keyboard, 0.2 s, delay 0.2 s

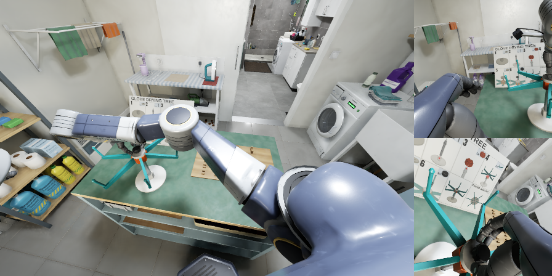R -301 434 393, 4 100 0, 57 -2 82, 33, tips 14 22 124, 24 69 125, 6 71 126, -10 42 56, -22 42 51. L -542 364 159, 43 80 42, 28 32 -90, 96, tips 15 12 123, 21 -106 124, 4 -106 125, -13 -107 122, -28 -104 102. Base. Camera 1531, 0 69 73, 100 0 0

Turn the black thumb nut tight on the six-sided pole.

R> a1 f1 s1 q23 z5 ring 0 1 3 little 0 -1 1
